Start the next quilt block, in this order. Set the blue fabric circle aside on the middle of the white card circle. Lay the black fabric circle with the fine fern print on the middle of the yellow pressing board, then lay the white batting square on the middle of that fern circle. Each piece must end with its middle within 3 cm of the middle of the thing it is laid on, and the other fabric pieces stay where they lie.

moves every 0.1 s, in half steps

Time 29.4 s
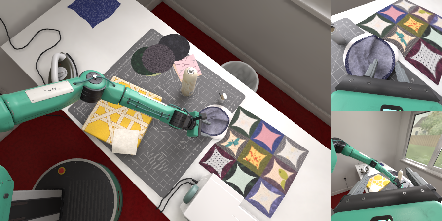C572 R496647212480507598594473521110e443706132 L551776316572570494490502401051e428702341

L480430505497500499505
L460428514497496499500e461484553
L437440527498492501500e446490559
L421458539498490501500
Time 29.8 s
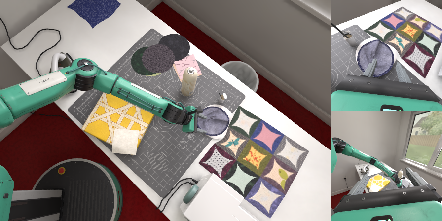C572 R496647212480507598594473521110e442705132 L543762320572569495493500400056e419698353

L413472546498488501500
L409480551499486503500
L407480552501486502500
L407478552500486500500
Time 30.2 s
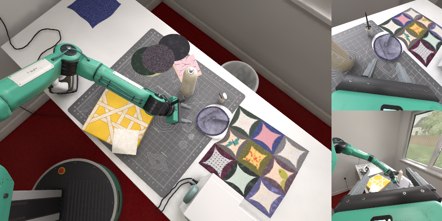C572 R496647212480507598594473521110e442705132 L525757330571570502502500400056e403694367

L407480552498488501500
L411482558499486503500
L415486565501484502500
L425490574501484502500
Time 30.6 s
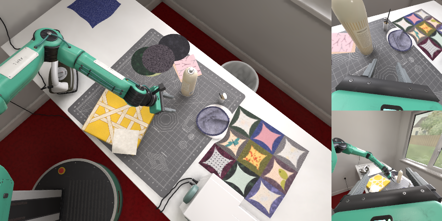C572 R496647212480507598594473521110e442705132 L506753343570570509513500401056e387686377

L434494582499484503500
L446498589500484500500
L456504595502484499500
L468510600500484500500
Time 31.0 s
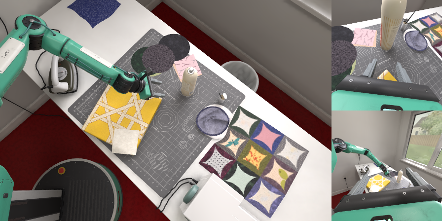C572 R496647212480507598594473521110e442705132 L494753362569571517525500403056e376676383

L480514602500484500500
L492518602502484499500
L498520603502484499500
L502522603502484499500
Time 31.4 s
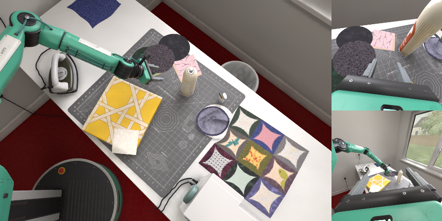C572 R496647212480507598594473521110e442705132 L492757385566570525536500407056e374674384

L503520600502484499500
L501518594502486499500
L502516582501488497500
L501510557502492499500
